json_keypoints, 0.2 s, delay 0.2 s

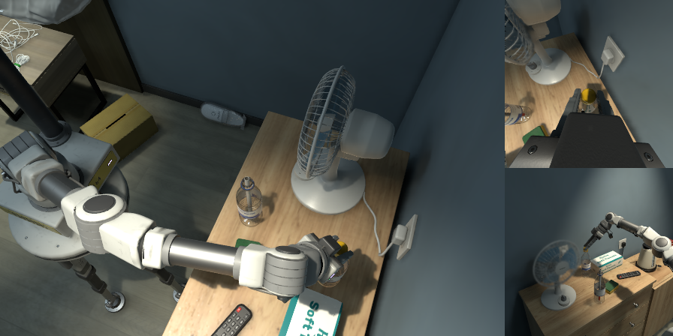R 761 60 227, 32 56 -77, 87 -50 0, 30. Camera 721 -240 1032, -22 44 -87, 93 37 -4
{"arm": {"points": [722.6, -7.5, 318.6, 738.7, 72.1, 226.7, 782.5, 47.0, 226.5]}}

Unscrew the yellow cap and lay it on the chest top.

{"arm": {"points": [722.6, -8.3, 334.1, 742.5, 68.9, 242.1, 778.2, 48.7, 242.0]}}
